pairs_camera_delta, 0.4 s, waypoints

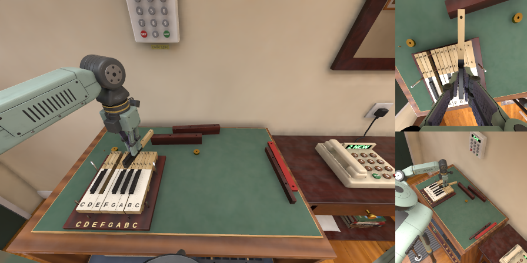R -215 52 507, 0 77 64, 97 16 -19, 10. Base. Camera 517, 0 -77 -64

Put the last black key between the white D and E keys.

position x=-83 y=+48 z=-23 rotation rx=-0.2 ry=-9.6 rz=-8.0 grip=-10 | base forward=+0 left=+0 turn_left=+0.0
